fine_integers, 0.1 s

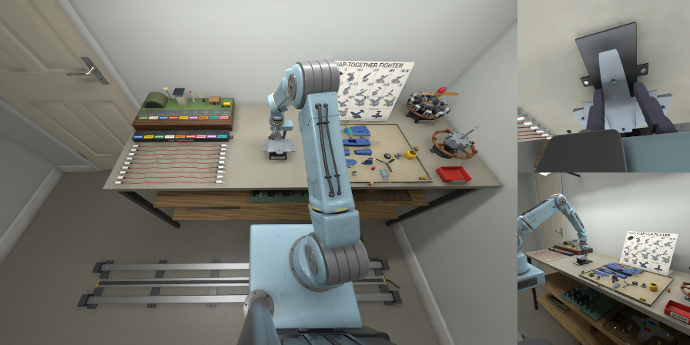R 631 97 76, -1 0 -100, -2 -100 0, 39. Base. Camera 9 184 722, 53 0 -85, -1 -100 0
63067,9711,7570,31406,-293,-127,3943,0,0,0

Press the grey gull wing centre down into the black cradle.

63069,9711,8770,31410,-281,-154,3943,0,3,0
